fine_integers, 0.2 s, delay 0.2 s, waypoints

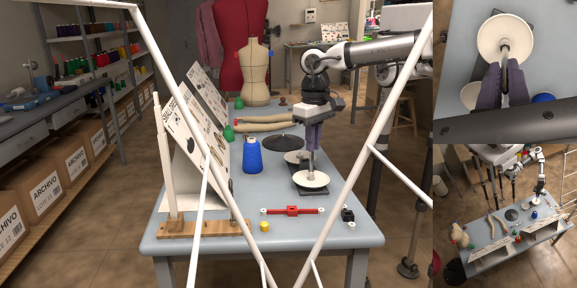R 573 87 130, 0 0 -100, 95 31 0, 9. Base. Camera 998 752 467, -22 -90 -38, -96 27 -8
57292,8725,13012,18497,25353,-37,936,0,0,0

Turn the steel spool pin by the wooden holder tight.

57206,8704,12978,24239,19940,-46,14,-25,-5,-1
